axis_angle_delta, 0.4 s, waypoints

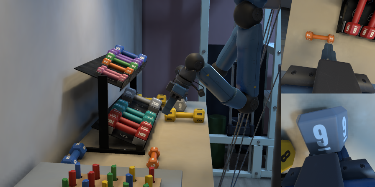R 503 -531 14, 1 -7 -100, -98 -19 0, 37. L 367 400 211, 47 10 -88, 20 -98 0, 0. Base. Camera 14 1806 587, 30 -93 -21, -95 -31 0

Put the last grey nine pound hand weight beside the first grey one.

right position: 0.1 0.1 2.1; rotation: -0.98 -0.21 0.01 6.2; gripper: 2.7
left position: -0.1 0.1 0.0; rotation: -0.60 -0.80 0.07 0.1
base: 0.0 0.0 0.0
